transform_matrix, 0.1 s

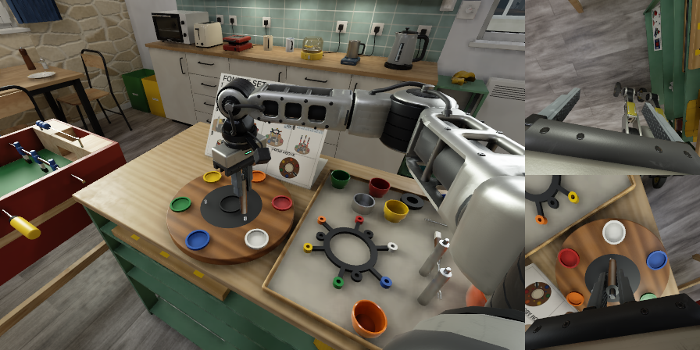R 496 -256 138, 0 1 -100, -20 98 1, 17. L 330 330 287, 0 0 -100, 0 -100 0, 110. Base. Head -34 37. Camera 112 -49 506, 66 -45 -61, -56 -83 0
right matrix: -0.981 -0.196 -0.003 0.496 -0.196 0.981 0.007 -0.256 0.001 0.008 -1.000 0.138; gripper: 0.017
left matrix: 1.000 0.002 0.001 0.330 0.002 -1.000 0.000 0.330 0.001 0.000 -1.000 0.287; gripper: 0.110
base: 0.000 0.000 0.000
head: -0.599 0.651

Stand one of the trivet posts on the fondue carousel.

right matrix: -0.980 -0.200 0.005 0.498 -0.200 0.980 0.002 -0.258 -0.005 0.001 -1.000 0.124; gripper: 0.001
left matrix: 1.000 0.002 0.001 0.330 0.002 -1.000 -0.001 0.330 0.001 0.001 -1.000 0.287
